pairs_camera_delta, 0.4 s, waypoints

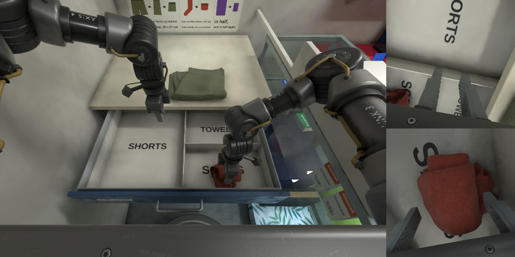R 136 169 668, 0 58 81, -5 81 -58, 90. L -123 -50 616, 0 59 81, 1 -81 59, 26. Base. Head 0 54. Camera 697, 0 -58 -81

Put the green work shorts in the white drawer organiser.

R: position x=+0 y=-87 z=-69 rotation rx=+0.1 ry=-1.4 rz=-1.9 | base forward=+0 left=+0 turn_left=+0.0 | head pan=+0.1 tilt=+0.0
